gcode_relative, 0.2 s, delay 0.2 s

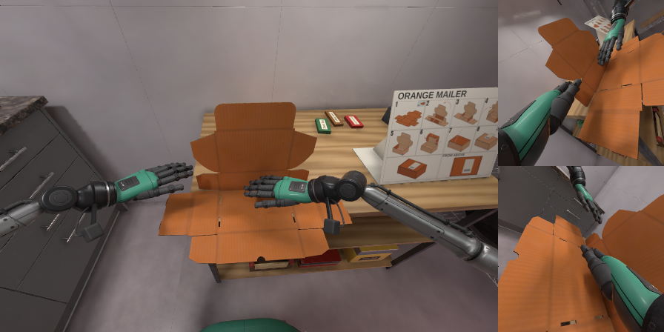R 430 -110 804, 10 19 -98, 43 88 21, 29, tips 56 104 74, 26 143 97, 4 153 103, -17 145 98, -40 123 85. L 466 202 834, 23 -29 -93, -57 73 -37, 30, tips 56 -104 75, 27 -144 97, 5 -153 102, -17 -145 97, -39 -121 88. Base. Head -4 38. Camera 145 -6 1286, 69 -5 -72, -7 -100 1

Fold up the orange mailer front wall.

T1 G91 G1 X3.0 Y0.8 Z5.4 A-0.8 B0.4 C1.9 S27.2
T1 M100 (middle) 0.1 -3.1 2.2
T2 G91 G1 X-12.1 Y0.3 Z6.3 A0.0 B0.2 C1.5 S30.2
